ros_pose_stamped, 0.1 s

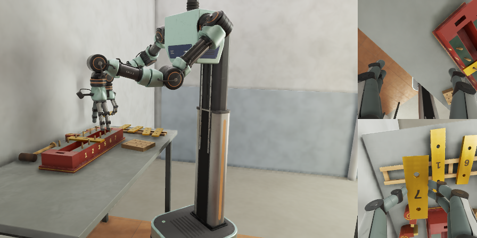R 330 -547 888, -2 1 -100, -66 75 2, 38, tips 0 -28 145, 12 27 146, -12 27 147. L 600 153 981, 0 0 -100, 0 -100 0, 126, tips 0 75 145, 12 -74 147, -12 -74 147. Base. Camera 911 1222 1222, -53 -82 -20, -84 54 2
right_pose: {position: {x: 0.3297, y: -0.5475, z: 0.8883}, orientation: {x: 0.355, y: -0.935, z: -0.009, w: 0.008}}
right_gripper: {position: 0.0378}
right_thumb: {thumb_x: 0.0000, thumb_y: -0.0277, thumb_z: 0.1451}
right_index: {index_x: 0.0115, index_y: 0.0272, index_z: 0.1463}
right_middle: {middle_x: -0.0115, middle_y: 0.0273, middle_z: 0.1466}
left_pose: {position: {x: 0.6002, y: 0.1527, z: 0.9810}, orientation: {x: -1.000, y: 0.000, z: 0.001, w: 0.001}}
left_gripper: {position: 0.1261}
left_thumb: {thumb_x: 0.0000, thumb_y: 0.0751, thumb_z: 0.1454}
left_index: {index_x: 0.0115, index_y: -0.0741, index_z: 0.1465}
left_middle: {middle_x: -0.0115, middle_y: -0.0741, middle_z: 0.1465}
base: {forward: 0.0000, left: 0.0000, turn_left: 0.000}

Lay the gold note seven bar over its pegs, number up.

right_pose: {position: {x: 0.3432, y: -0.5162, z: 0.9057}, orientation: {x: 0.242, y: -0.970, z: -0.014, w: 0.005}}
right_gripper: {position: 0.0229}
right_thumb: {thumb_x: 0.0000, thumb_y: -0.0030, thumb_z: 0.1363}
right_index: {index_x: 0.0115, index_y: 0.0073, index_z: 0.1404}
right_middle: {middle_x: -0.0115, middle_y: 0.0073, middle_z: 0.1405}
left_pose: {position: {x: 0.6004, y: 0.1532, z: 0.9810}, orientation: {x: -1.000, y: 0.000, z: 0.001, w: 0.001}}
base: {forward: -0.0001, left: -0.0001, turn_left: 0.000}
